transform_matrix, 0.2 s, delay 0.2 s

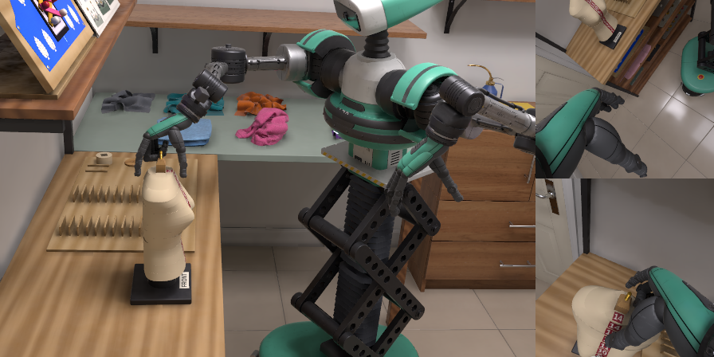R 664 14 300, 19 30 -94, 87 -50 1, 58, tips 15 -3 124, 15 96 125, 6 44 72, -10 41 63, -22 40 56. L 338 494 362, -23 27 -93, -60 72 36, 96, tips 15 12 123, 21 -106 124, 4 -106 125, -13 -107 122, -28 -104 102. Base. Camera 1272 1248 910, -54 -73 -41, -82 57 6
right matrix: 0.464 0.866 0.187 0.664 0.814 -0.500 0.297 0.014 0.350 0.014 -0.937 0.300; gripper: 0.058; thumb: 0.015 -0.003 0.124; index: 0.015 0.096 0.125; middle: 0.006 0.044 0.072; ring: -0.010 0.041 0.063; little: -0.022 0.040 0.056
left matrix: -0.769 -0.596 -0.231 0.338 -0.640 0.719 0.271 0.494 0.005 0.356 -0.935 0.362; gripper: 0.096; thumb: 0.015 0.012 0.123; index: 0.021 -0.106 0.124; middle: 0.004 -0.106 0.125; ring: -0.013 -0.107 0.122; little: -0.028 -0.104 0.102
base: 0.000 0.000 0.000

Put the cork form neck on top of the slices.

right matrix: 0.464 0.866 0.187 0.664 0.814 -0.500 0.297 0.014 0.350 0.014 -0.937 0.307; index: 0.015 0.097 0.125; middle: 0.006 0.043 0.074; ring: -0.010 0.041 0.066; little: -0.021 0.039 0.059
left matrix: -0.769 -0.596 -0.231 0.338 -0.640 0.720 0.271 0.494 0.005 0.356 -0.935 0.362
